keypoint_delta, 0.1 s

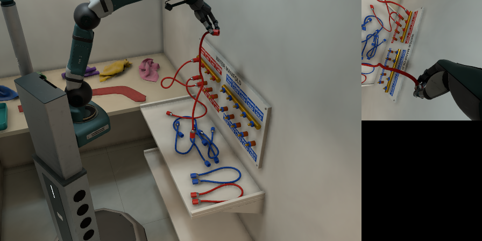R 120 585 1378, 44 73 -53, 49 30 82, 14, tips 12 32 126, 22 59 127, 4 62 129. Base. Camera 2046, 0 59 81, 100 0 0

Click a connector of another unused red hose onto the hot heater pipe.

R500500500507504512493495489t502531488i499487495m501484493 B500500500
